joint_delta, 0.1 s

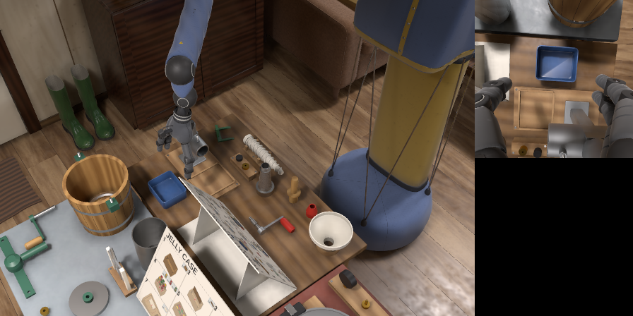R joints 82 35 -93 78 -71 -17 -133, 959 -250 168, 26 -2 -96, -9 -100 0, 137, tips 0 -81 176, 15 79 179, -15 79 179. Torso joints 810. Base. Camera 1585 860 1621, -41 -51 -76, -75 66 -3

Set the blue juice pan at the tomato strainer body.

R494495499492510495495501i500501500m500501500 B500500500
